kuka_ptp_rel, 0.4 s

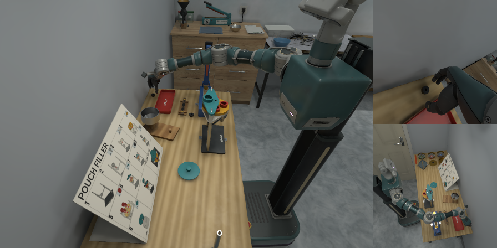R joints 75 49 -86 50 -133 62 -105, 681 -514 64, 2 -6 -100, 52 -85 7, 55, tips 15 12 124, 24 81 126, 7 82 126, -10 40 66, -22 39 60. Torso joints 634. Base. Camera 513 618 734, -3 -76 -65, -100 3 0

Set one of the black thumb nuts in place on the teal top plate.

PTP_REL {A1 -0.40, A2 -1.34, A3 -0.04, A4 -2.93, A5 0.09, A6 -1.03, A7 -0.08}
GRIP(54.7)
